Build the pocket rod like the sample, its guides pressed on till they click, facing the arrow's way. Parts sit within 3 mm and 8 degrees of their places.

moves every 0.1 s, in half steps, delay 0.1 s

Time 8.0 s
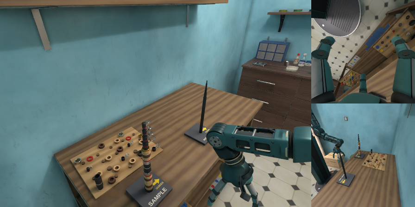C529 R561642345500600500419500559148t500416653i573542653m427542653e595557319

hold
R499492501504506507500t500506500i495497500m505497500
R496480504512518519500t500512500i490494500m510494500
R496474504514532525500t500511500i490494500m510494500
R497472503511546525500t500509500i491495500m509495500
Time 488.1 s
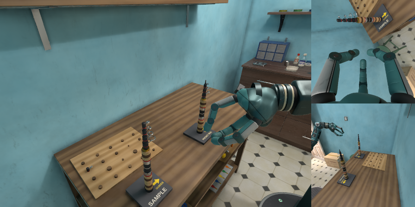C529 R533565335425566496558564450024t500480652i517510653m482510652e630587339

R496504495500500500500 B532500488
R498502499 B538499485
B544499482
B550499481
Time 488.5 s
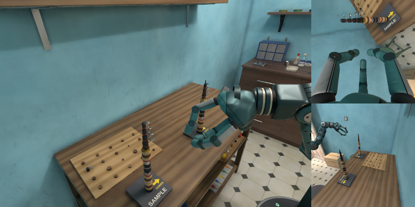C529 R517565334424566500556564447024t500480652i517510653m482510652e614587333

B555499480
B559499478
B563499477
R498500501 B567498475
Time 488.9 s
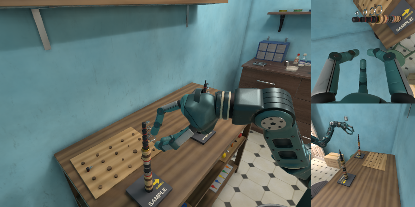C529 R497565332425566504553564444024t500480652i517510653m482510652e597587327

B569498473
B571498474
B572498474
B572498474
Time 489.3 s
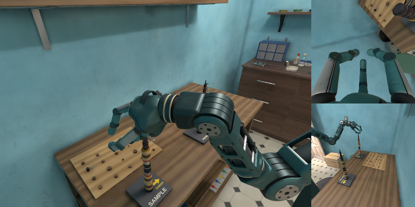C529 R469565333425566510548564440024t500480652i517510653m482510652e569587320

B571498474
R501500502 B570498474
B569498474
B566498476
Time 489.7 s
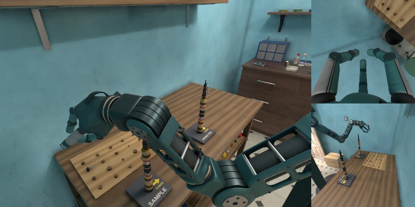C529 R438565337427566517542564436024t500480652i517510653m482510652e532587315

B563499478
B558499480
B554499480
B548499480
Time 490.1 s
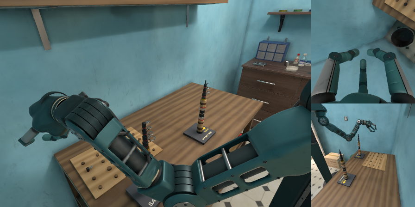C529 R414565341428566522538564433024t500480652i517510653m482510652e507587312

R503498500 B542499484
B536499487
B530499490
B523500492
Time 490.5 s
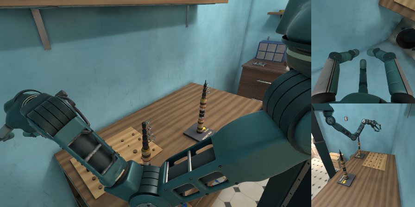C529 R401565345429566525535564432024t500480652i517510653m482510652e494587312

B517500495
B509500496
R503498500
hold
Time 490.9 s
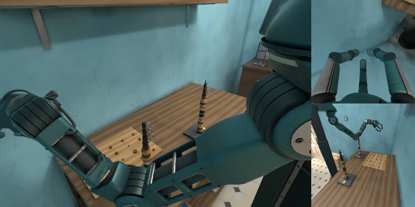C529 R395566345429566526534564431024t500480652i517510653m482510652e487587312

hold
hold
hold
R502516506t500502500i498499500m502499500
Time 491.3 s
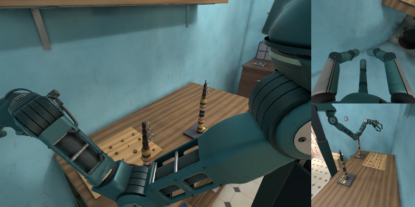C529 R396565346429566526534564431024t500480652i517510653m482510652e487587312

R510530513500502497500t500503499i495497498m504498498
R516542518499506493500t500509496i487493493m512493494
R517552522500510487500t500502499i496498498m503498499
R517568525498514481500t500507497i492495496m508495496
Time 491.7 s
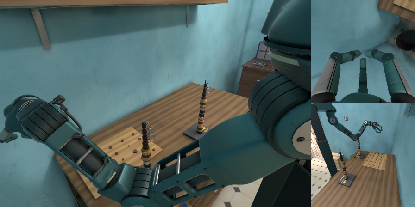C529 R399574349434569529535562430007t500486650i509505649m490506649e490591313

R518576526496518475500t500496503i507504504m494503504
R520580525493520472500
R521578527492520471500
R520578528490520472500
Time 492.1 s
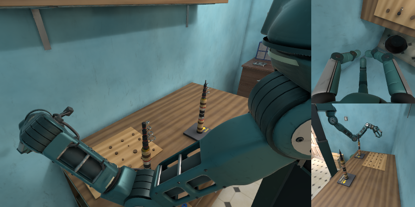C529 R404592355453582533536552422017t500483652i515508652m485508652e490591313

R521580529489520473500t500499500
R521578529486520476500
R522578531484520477500
R526576536481520476500
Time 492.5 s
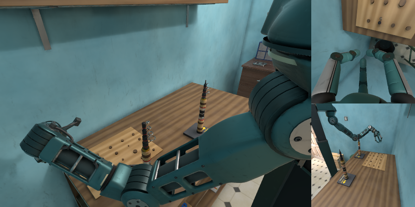C529 R409609362475592530531537412019t500482652i515509652m485509653e488588316

R527574537480520478500
R531570542479520481500
R532564544481520482500
R529552540484514487500
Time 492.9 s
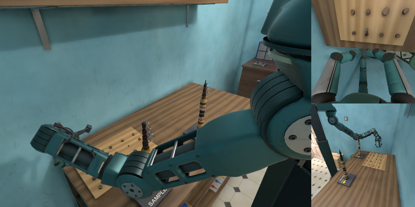C529 R415624369492598519523520405019t500482652i516509652m485509653e486584321

R526542536489510493500
R518536526495506497500
R510528515
R504516505500500500500
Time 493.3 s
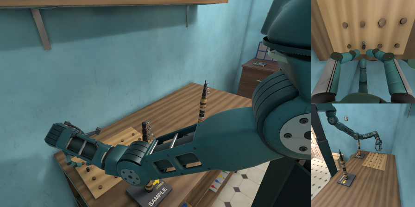C529 R420633376498599512517512402019t500482652i516509652m485509653e486581327

hold
hold
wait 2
R501514502500494500500
R502528503500490500500
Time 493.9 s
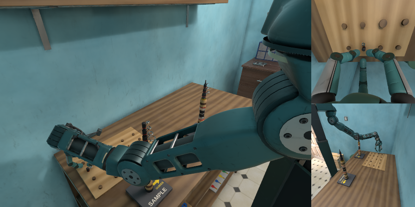C529 R420634376498599512517513402019t500482652i516509652m485509653e486582328

R502536503500490500500
R500534503498494501500
R500530503
R500522503500498500500
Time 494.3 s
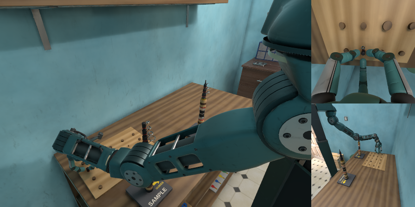C529 R421641377497599512524512404019t500482652i516509652m485509653e488583328

hold
R500502500
hold
hold
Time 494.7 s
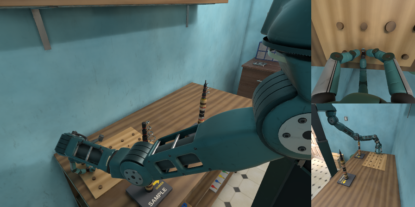C529 R421644377497599512524512404019t500482652i516509652m485509653e487583328

Rt500505500i496498500m505497500
hold
Rt500505500i496497500m505497500
Rt500505500i495497500m505497500
R500502500t500501500m501499499
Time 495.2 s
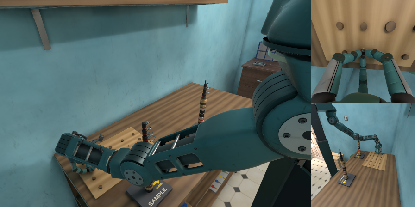C529 R421644377497599512524512404011t500486653i512507653m488507653e487583328

Rt500502499i498499499m503498498
Rt500507496i493496495m509495494
Rt500511494i488493492m515491492
R500500500t500510495m513492493
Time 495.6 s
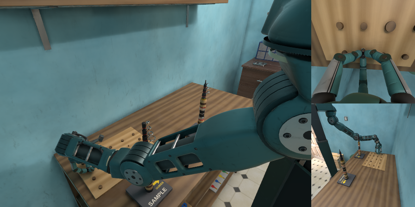C529 R421644377497599512524512404008t500488652i510506652m489506652e487583328

R500498500i489494494
hold
R501498502
hold
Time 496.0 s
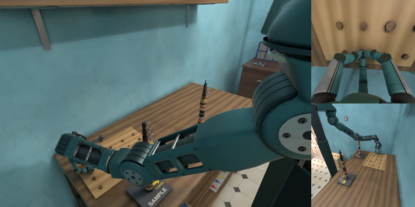C529 R421644377497599512524512404007t500488652i510506652m490506653e487583328

hold
R501498502
R501494502
R501488502
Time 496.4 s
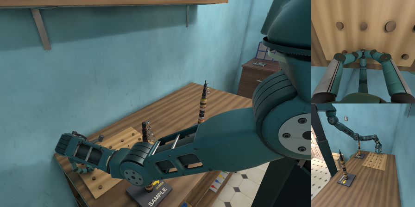C529 R421644377497599512524512404007t500488652i510506652m490506653e487583328

R501478502t500510495i487493492m514492492
R500472500t500511495i487492492m514491491
R500474500t500509496i489494494m512493493
R500482497
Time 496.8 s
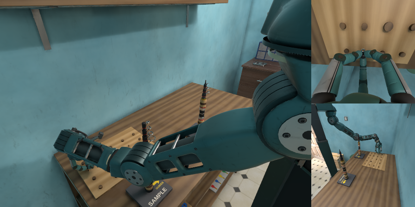C529 R421639378497599512524512404006t500489652i510506652m490506652e488583328

hold
R499500498
hold
hold
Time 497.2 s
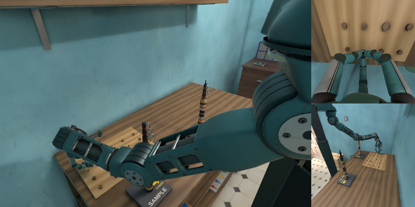C529 R421637377497599512524512404006t500489652i510506652m490506653e488583328

R500496500
R500490500e500490500
R500480500e500478500
R500470500e500468500
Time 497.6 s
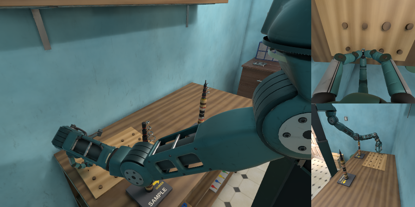C529 R421636377497599512524512404006t500489652i510506652m490506653e488581328

R502460499e500464500
R502450499e500460500
R500450500e500458500
R500456500e500458500
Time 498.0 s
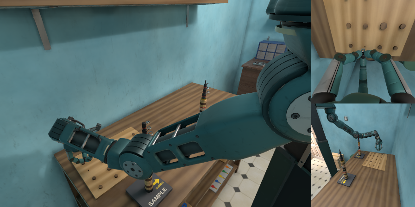C529 R421628377497599512524512404006t500489652i510506652m490506653e488575328

R500456500e500458500
R500460500e500458500
R500460500e500458500
R500460500e500460500
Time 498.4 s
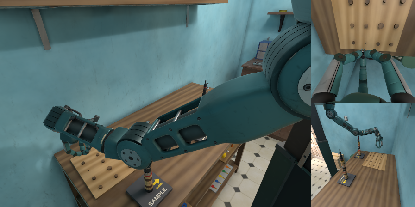C529 R421618377497599512524512404006t500489652i510506652m490506653e488566328

R500460500e500462500
R500462500e500462500
R500464500e500462500
R500462500e500462500
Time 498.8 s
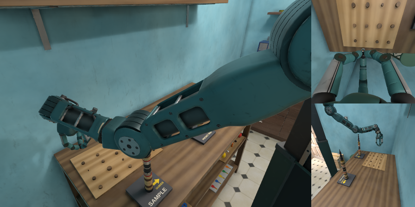C529 R421609377497599512524512404006t500489652i510506652m490506653e488557328

R502462499e500462500
R502460499e500460500
R500460500e500458500
R499458498e500458500
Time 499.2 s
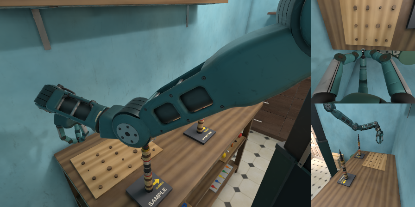C529 R421601377497599512524512404006t500489652i510506652m490506653e488549328

R500460500e500458500
R500460500e500458500
R500458500e500458500
R500460500e500458500
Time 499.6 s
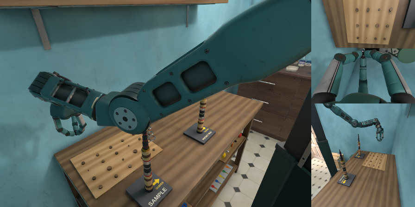C529 R421592377497599512524512404006t500489652i510506652m490506653e488539328

R500468500e500460500
R500480500e500470500
R500490500e500486500
Re500498500
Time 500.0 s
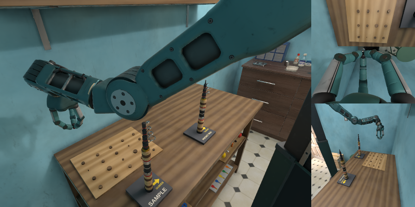C529 R421585377497599512524512404006t500489652i510506652m490506653e488531328

hold
hold
hold
R503482508505504516500
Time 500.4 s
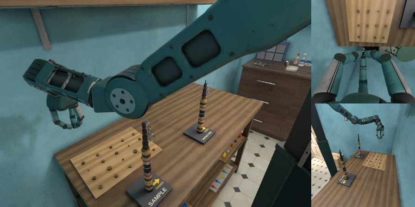C529 R421585377497599512524512404006t500489652i510506652m490506653e488531328

R509466518509510531500
R525460526507518541500t500510495i488492493
R537460534502526547500t500509495i489493493m511493493
R545468538497534551500t500510494i487492492m513492492
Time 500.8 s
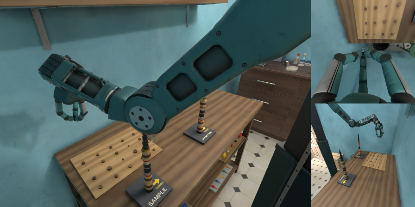C529 R423578382475595518511521403006t500489652i510506652m490506653e496540327

R547476537491538550500t500511494i486491491m514491491
R546484532486540550500t500513493i484490490m516490490
R544488529483542549500t500511494i486491491m514491491
R542492528482542548500t500510495i488492492m513492492
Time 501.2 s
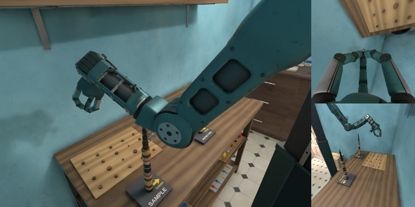C529 R434572390444579523471508404006t500489652i510506652m490506652e513551326

R543492525480542549500t500509496i488492493m512493493
R543492525479542547500t500508496i489493494m511493494
R543494525478542546500t500509495i488492493m512493493
R543496525478542546500i488492493
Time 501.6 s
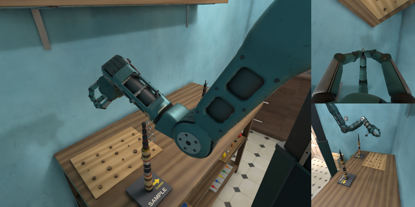C529 R442570396427560533445478419006t500489652i510506652m490506653e523556324

R543496525479544545500t500511495i487491492m514492492
R544496524479544545500t500512494i485491490m515491490
R544494524478544546500t500510495i487491492m514492492
R544494524478544546500t500508496i489493493m511493494
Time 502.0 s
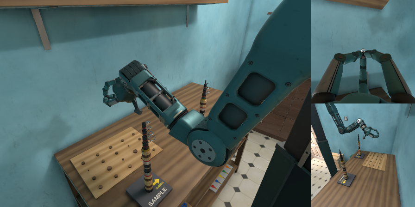C529 R452569402423541550436446446006t500489652i510506652m490506652e530558321

R543496522479544545500t500510495i487492492m513492492
R545496521479544545500t500511494i486491491m514491491
R545496521479544545500t500508496i489493493m511493493
R546496520479544545500t500510495i487492492m513492492
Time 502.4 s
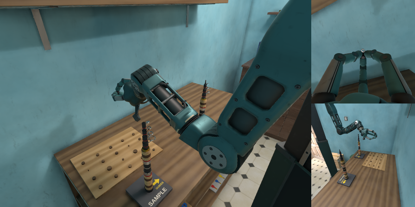C529 R461568407430527566444422473006t500489652i510506652m490506653e534560319

R546494520479544545500t500509496i488492493m512493493
R546496520479546545500i489493494m511493494
R546496520479546545500
R546494520479546545500
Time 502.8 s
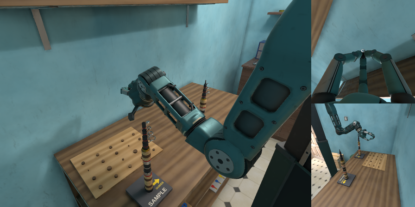C529 R471567411449518584469405502006t500489652i510506652m490506653e537561317

R545494518481546543500i488492493m512493493
R545496518482546545500i489493493m511493493
R545496518482546545500i489493493
R546494517482546545500i489493493
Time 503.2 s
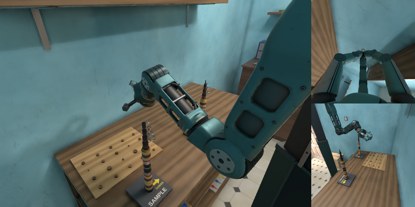C529 R482566416474518595507402520006t500489652i510506652m490506653e538561317

R546492517482546545500
R546494517482546545500
R544496516482546545500
R545494515482548545500
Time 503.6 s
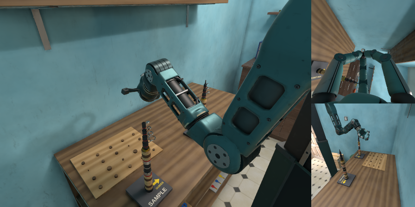C529 R493565419500527596546414524006t500489652i510506652m490506653e537560319

R545492515484548544500
R545494515484546544500
R545494515484546544500
R545494515484548544500
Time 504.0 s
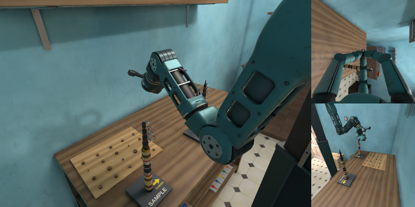C529 R503564422522543588578438511006t500489652i510506652m490506653e536559324

R545494515484548544500
R546494517484548544500
R545494515484548544500
R547494514484548544500
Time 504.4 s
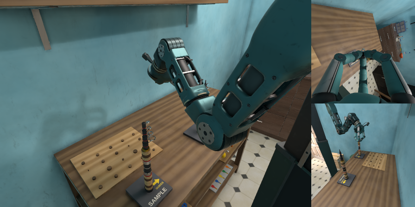C529 R514563425533562571593467486006t500489652i510506652m490506653e535557331

R547494514484548544500
R547492514485548542500
R548494516485548542500
R547496514484548544500
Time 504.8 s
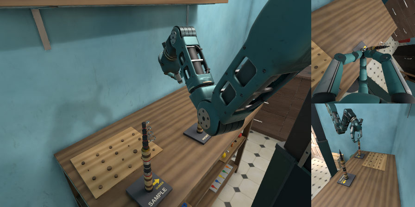C529 R524562428532580550589493455006t500489652i510506652m490506653e537554339

R547494514484548544500
R548494516484550541500
R552496515483550539500
R558496515481548540500
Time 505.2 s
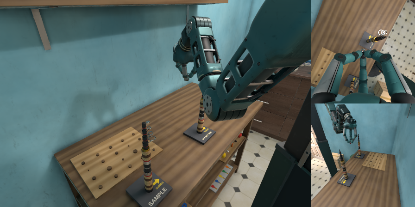C529 R534562431518594529565511425006t500489652i510506652m490506653e542550347

R562494517483548539500
R565494518484544531500
R562494517486536524500
R551496516491524515500
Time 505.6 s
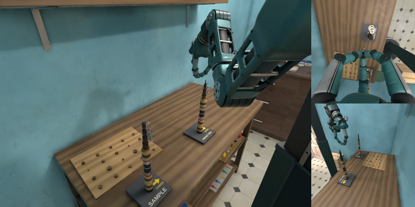C529 R547561434500599513533513406006t500489652i510506652m490506653e550545355

R537498511494514505500
R519498505
hold
R500500500
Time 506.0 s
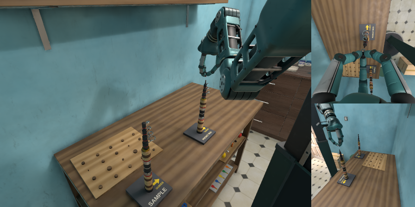C529 R554560436496599510523510403006t500489652i510506652m490506653e555542359

hold
hold
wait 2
R507508505501502502500t500513493i484490489m516490490
R511516511t500516491i481488486m520488487
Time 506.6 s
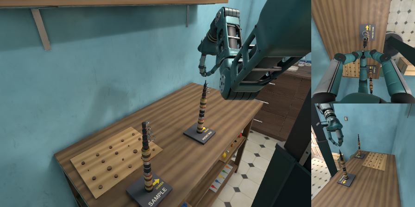C529 R554560436496599510524510403006t500489652i510506652m490506653e555542359

R510522510500502503500i480488487
R505522503i481488487
R501522502i481488487
R499518498
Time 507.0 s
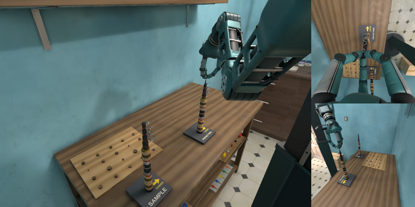C529 R555564438495599510522511403005t500489652i510506652m491505652e556542358

R499512498
R499510498500500500500t500518489i478487484m522487484
Rt500520488i476485482m524486482
Rt500522486i473484479m527484479
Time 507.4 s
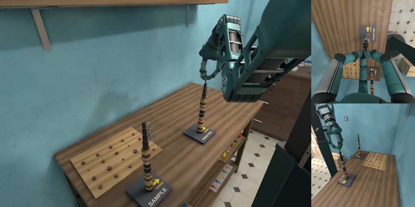C529 R555566438495599511522512403005t500489652i510506651m491505652e556543357

R499510498i473484479
Ri473484479m526485480
hold
R498508501
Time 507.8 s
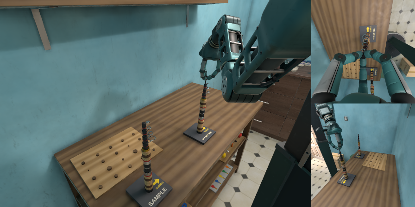C529 R555566438495599511522512403005t500490651i510506651m491505652e556543357

hold
R500506500
R500504497
hold
